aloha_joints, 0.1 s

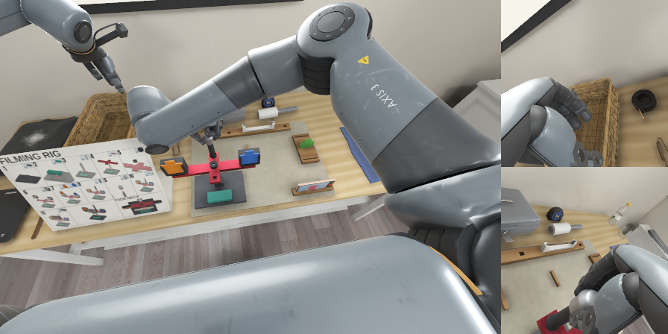R joints 99 17 -97 93 81 -101 152, 527 54 248, 1 -5 -100, 51 -86 5, 18, tips 17 27 123, 25 60 125, 6 63 125, -14 43 57. L joints 89 70 -83 76 -108 68 -120, 689 299 359, 0 0 -100, -87 -50 0, 40, tips 17 -18 123, 26 -75 124, 6 -75 125, -13 -40 67. Torso joints 721. Base. Head -10 58. Camera 118 -12 700, 52 -9 -85, -17 -98 0
[1.555, 1.227, -1.457, 1.335, -1.878, 1.183, -2.090, 0.42, 0.017, -0.018, 0.123, 0.026, -0.075, 0.124, 0.006, -0.075, 0.125, -0.013, -0.040, 0.067, 1.734, 0.305, -1.700, 1.618, 1.409, -1.759, 2.660, 0.19, 0.017, 0.027, 0.123, 0.025, 0.060, 0.125, 0.006, 0.063, 0.125, -0.014, 0.043, 0.057, 0.721, 0.000, 0.000, 0.000, -0.174, 1.017]

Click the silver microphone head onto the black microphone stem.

[1.554, 1.228, -1.457, 1.337, -1.879, 1.183, -2.090, 0.42, 0.017, -0.018, 0.123, 0.026, -0.075, 0.124, 0.006, -0.076, 0.125, -0.013, -0.041, 0.066, 1.737, 0.309, -1.695, 1.622, 1.411, -1.762, 2.660, 0.03, 0.021, 0.061, 0.109, 0.024, 0.042, 0.117, 0.006, 0.045, 0.116, -0.014, 0.044, 0.056, 0.721, 0.000, 0.000, 0.000, -0.175, 1.015]
